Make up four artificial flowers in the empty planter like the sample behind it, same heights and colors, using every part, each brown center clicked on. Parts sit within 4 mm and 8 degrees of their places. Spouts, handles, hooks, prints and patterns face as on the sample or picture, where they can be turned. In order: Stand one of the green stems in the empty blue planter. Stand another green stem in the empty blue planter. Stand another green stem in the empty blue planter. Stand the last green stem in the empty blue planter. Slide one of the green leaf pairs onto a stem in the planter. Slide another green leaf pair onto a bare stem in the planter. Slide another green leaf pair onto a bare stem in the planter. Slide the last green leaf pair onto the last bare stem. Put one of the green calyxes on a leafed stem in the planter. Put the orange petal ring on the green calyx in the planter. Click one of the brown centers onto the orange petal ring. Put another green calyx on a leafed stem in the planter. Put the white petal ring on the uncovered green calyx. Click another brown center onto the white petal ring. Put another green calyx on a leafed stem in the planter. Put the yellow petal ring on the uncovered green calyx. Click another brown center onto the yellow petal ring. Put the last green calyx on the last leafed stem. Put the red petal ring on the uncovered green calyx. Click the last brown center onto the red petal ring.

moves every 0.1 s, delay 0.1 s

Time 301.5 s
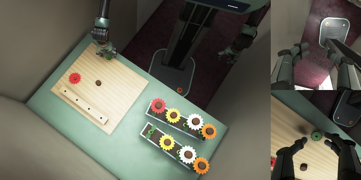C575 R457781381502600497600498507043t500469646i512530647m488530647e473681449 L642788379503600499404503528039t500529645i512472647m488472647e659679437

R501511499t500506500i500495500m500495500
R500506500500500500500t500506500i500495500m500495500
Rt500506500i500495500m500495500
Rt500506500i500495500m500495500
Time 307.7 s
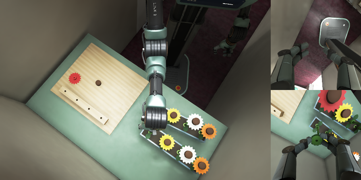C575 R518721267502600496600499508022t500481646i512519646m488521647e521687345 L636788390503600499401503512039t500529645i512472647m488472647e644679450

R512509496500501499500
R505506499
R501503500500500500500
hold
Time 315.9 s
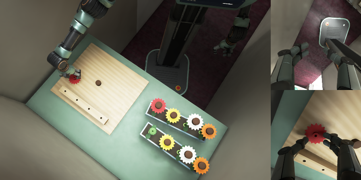C575 R406778347501600500600499508039t500471646i512527646m488528647e454685398 L636788390503600499401503512039t500529645i512472647m488472647e644679450

R500516499
R501516499t500506500i500495500m500495500
R501511499t500505500i500495500m500496500
R500506500t500505500i500495500m500496500
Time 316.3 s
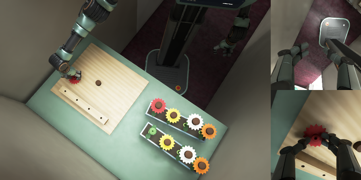C575 R406783347502600500600498507027t500477645i512522646m488522646e456686393 L636788390503600499401503512039t500529645i512472647m488472647e644679450

Rt500505500i500495500m500495500
Rt500504500i500495500m500496500
Rt500504500i500495500m500496500
Rt500504500i500495500m500495500
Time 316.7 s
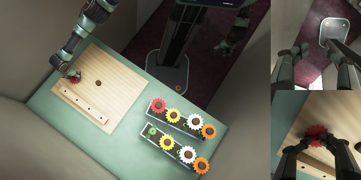C575 R405784346501600500600499508016t500483645i512517647m488517646e457687392 L636788390503600499401503512039t500529645i512472647m488472647e644679450

Rt500504500i500501500
Rt500499500i500501500m500495500
Rt500503499i500496499m500498499
Rt500507497i500491497m500495497
Rt500511496i500490497m500493497
R501500501i500492497
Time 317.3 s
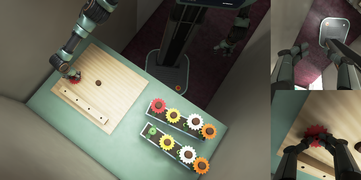C575 R405784346501600500600499508012t500485645i512515647m488514646e457687392 L636788390503600499401503512039t500529645i512472647m488472647e644679450

R501491501
R501480498
R508470490
R518467481500499500500
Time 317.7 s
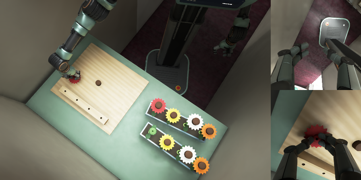C575 R406780346501600500600499508011t500486645i512514646m488514646e455686396 L636788390503600499401503512039t500529645i512472647m488472647e644679450

R527469473500498500500
R531472467500498500500
R534475463500498500500
R534477462500498499500
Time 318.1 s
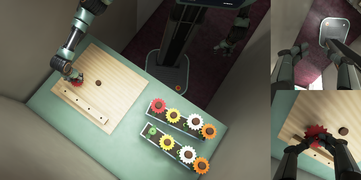C575 R415766336501600500600499510011t500486645i512514646m488514646e454684401 L636788390503600499401503512039t500529645i512472647m488472647e644679450

R535478462500498499500
R535479463500498500500
R536480462500498500500
R536481462500498500500
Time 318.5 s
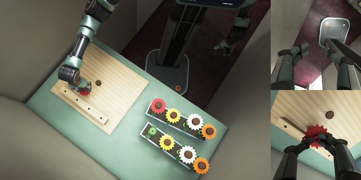C575 R430757320501600500599499513011t500486645i512514646m488514646e459689393 L636788390503600499401503512039t500529645i512472647m488472647e644679450

R536481463500498500500
R537482463500498500500
R538482463500498499500
R539482463500498499500
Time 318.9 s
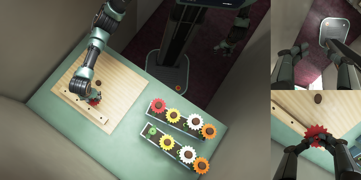C575 R445748304501600500599499515011t500486645i512514646m488514646e468693380 L636788390503600499401503512039t500529645i512472647m488472647e644679450

R539482464500498500500
R538483465500498500500
R539483465500498500500
R540483466500498500500
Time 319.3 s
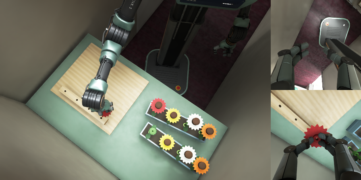C575 R462740289501600500598498518011t500486645i512514646m488514646e481694365 L636788390503600499401503512039t500529645i512472647m488472647e644679450

R542484467500497500500
R542484468
R543485469500498500500
R544484469499498500500
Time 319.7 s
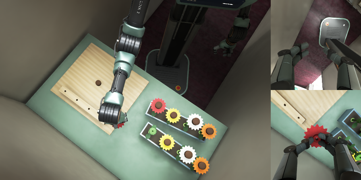C575 R479733275502600501598498522011t500486645i512514646m488514646e494689351 L636788390503600499401503512039t500529645i512472647m488472647e644679450

R545485470499498500500
R544486473500498500500
R543487475500498500500
R537490479499498500500
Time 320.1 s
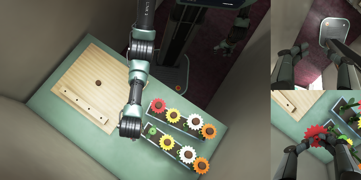C575 R498727262502600501597498524011t500486645i512514646m488514646e507680339 L636788390503600499401503512039t500529645i512472647m488472647e644679450

R526493486
R516496492
R506498497500500500500
R501500500
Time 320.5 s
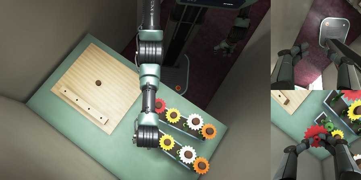C575 R510723255501600500596499526011t500486645i512514646m488514646e513673334 L636788390503600499401503512039t500529645i512472647m488472647e644679450

hold
R500501501
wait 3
R499501501
hold
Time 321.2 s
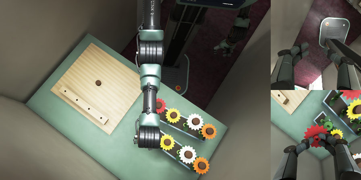C575 R510723255501600500596499526011t500486645i512514646m488514646e513673334 L636788390503600499401503512039t500529645i512472647m488472647e644679450

hold
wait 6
R514501514500501500500
R526502526500502501500
R525504526
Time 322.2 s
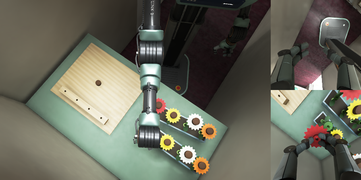C575 R511723256501600500597499526011t500486645i512514646m488514646e515675335 L636788390503600499401503512039t500529645i512472647m488472647e644679450

R514503515
R505506506501500500500
R501508501
R500508500
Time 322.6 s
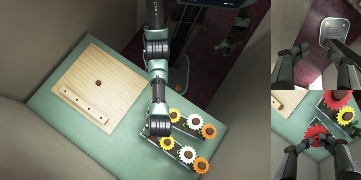C575 R519725264500600500597500525011t500486645i512514646m488514646e521683341 L636788390503600499401503512039t500529645i512472647m488472647e644679450

R500508500
R501509501
R500509502
R500509502
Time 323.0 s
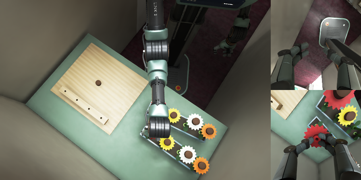C575 R519728264500600501597499525011t500486645i512514646m488514646e521683341 L636788390503600499401503512039t500529645i512472647m488472647e644679450

R500509501
hold
hold
hold
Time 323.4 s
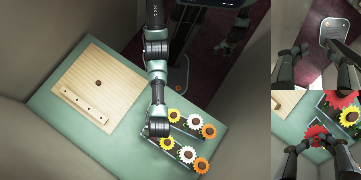C575 R519731264500600501597499525011t500486645i512514646m488514646e521684342 L636788390503600499401503512039t500529645i512472647m488472647e644679450

hold
R500502500t500507497i500494498m500495498
Rt500502499i500498499m500498499
Rt500499500i500501500m500501500
R499501501t500498500i500502500m500502500
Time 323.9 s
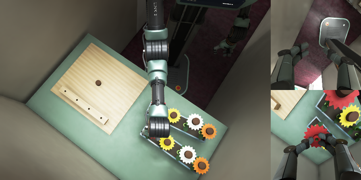C575 R519731264500600501597499525011t500485645i512515646m488514646e521684342 L636788390503600499401503512039t500529645i512472647m488472647e644679450

Rt500497500i500503500m500503500
R500499501t500496500i500504500m500504500
R500490501t500488500i500512500m500512500
R500481501t500484500i500516500m500516500
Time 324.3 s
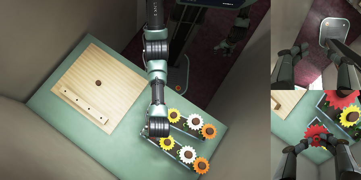C575 R519731264500600501597499525018t500482645i512518647m488517646e520684342 L636788390503600499401503512039t500529645i512472647m488472647e644679450

R496479506499500500500
R491484514498501500500i500507500
R482498525497502501500t500497500
R473510535496503501500
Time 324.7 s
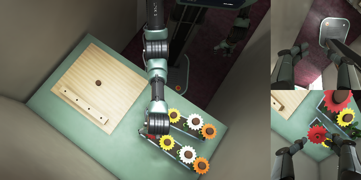C575 R517723266500600499597500524048t500467645i512533647m488532646e520685344 L636788390503600499401503512039t500529645i512472647m488472647e644679450

R468519539496503501500
R468522539496502501500
R468524537496502501500
R467526536497503500500
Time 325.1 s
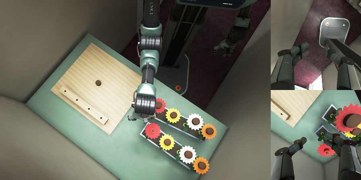C575 R505729281499600493598503520050t500466645i512533647m488533646e515699359 L636788390503600499401503512039t500529645i512472647m488472647e644679450

R467527534498503500500
R466527534498502500500
R466527533498502500500
R465528533499502500500
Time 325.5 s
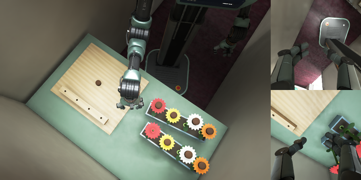C575 R491740296498599489599504517050t500466645i512533647m488533646e501706377 L636788390503600499401503512039t500529645i512472647m488472647e644679450

R466527532499502499500
R465528532499502499500
R465528531500503499500
R464529531
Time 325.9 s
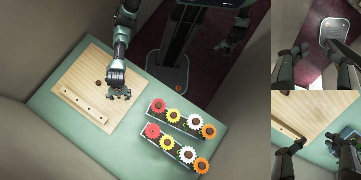C575 R476751309499599487599503514050t500466645i512533647m488533646e484705395 L636788390503600499401503512039t500529645i512472647m488472647e644679450

R464528531501502499500
R464528531502502499500
R464528531503502499500
R465528531503502499500
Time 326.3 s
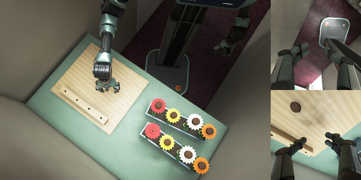C575 R461763322500599489599501510050t500466645i512533647m488533646e471699407 L636788390503600499401503512039t500529645i512472647m488472647e644679450

R466527530503501499500
R470525528503501499500
R478519521502501499500
R486513514502501499500
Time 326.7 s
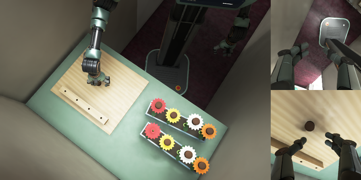C575 R447774335501600493600499508050t500466645i512533647m488533646e464693412 L636788390503600499401503512039t500529645i512472647m488472647e644679450

R493507508
R496504504
hold
hold
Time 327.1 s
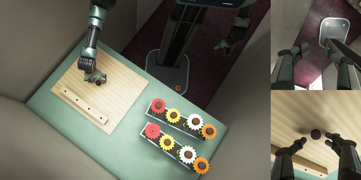C575 R442777339502600495600498507050t500466645i512533647m488533646e462692413 L636788390503600499401503512039t500529645i512472647m488472647e644679450

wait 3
R501501500
hold
R501501500
hold
hold
R501510499t500504500i500496500m500496500
